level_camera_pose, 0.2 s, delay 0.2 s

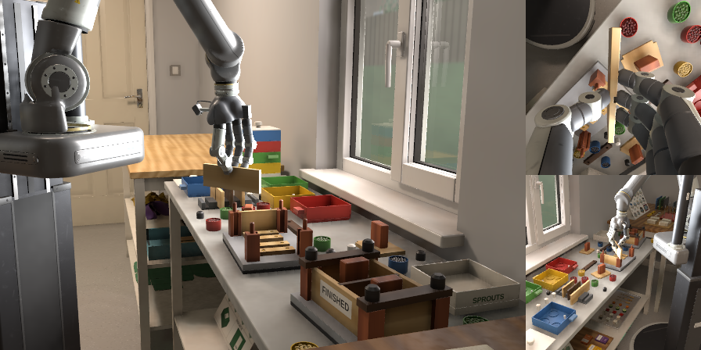R -80 218 1321, 4 100 7, 52 -9 85, 4, tips 0 -15 175, 30 12 178, 0 12 178, -30 13 178. Base. Camera 1176, 0 18 98, 100 0 0
R480555580504600507552491585004t500500500i500500500m500500500r500500500 B500500500

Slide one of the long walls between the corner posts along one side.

R487552554508600503593492536000t500514494i500493497m500493497r500492497
